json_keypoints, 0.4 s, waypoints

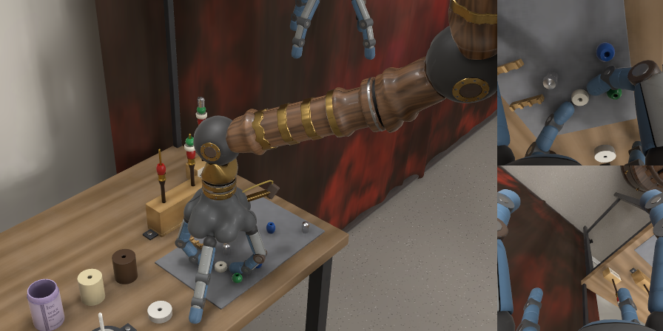R 659 -230 278, 0 0 -100, 0 100 0, 195, tips 0 -110 179, 109 0 179, 0 109 179, -109 0 179. L 485 254 1, 0 0 -100, -86 -51 0, 32, tips 0 26 163, 144 0 159, 0 -26 163, -145 0 159. Camera -237 864 852, 61 -57 -55, -68 -73 0
{"right": {"points": [659.5, -230.2, 397.8, 659.3, -338.0, 277.9, 659.3, -122.6, 277.8], "thumb": [0.0, -109.6, 178.9], "index": [109.4, 0.0, 179.0], "middle": [0.0, 109.4, 179.0], "ring": [-109.4, 0.0, 179.0]}, "left": {"points": [485.4, 253.8, 120.7, 463.1, 240.7, 0.7, 507.6, 267.4, 0.7], "thumb": [0.0, 25.8, 162.9], "index": [144.0, 0.1, 159.4], "middle": [0.2, -25.7, 162.7], "ring": [-144.8, 0.3, 158.7]}}

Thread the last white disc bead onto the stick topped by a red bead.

{"right": {"points": [659.5, -230.1, 397.7, 659.3, -338.0, 277.8, 659.4, -122.6, 277.6]}, "left": {"points": [485.3, 253.8, 120.6, 467.7, 243.3, 0.6, 503.3, 264.7, 0.7], "thumb": [0.0, 20.8, 162.9], "index": [145.9, -0.6, 157.7], "middle": [0.2, -20.7, 162.7], "ring": [-146.3, 0.3, 157.9]}}
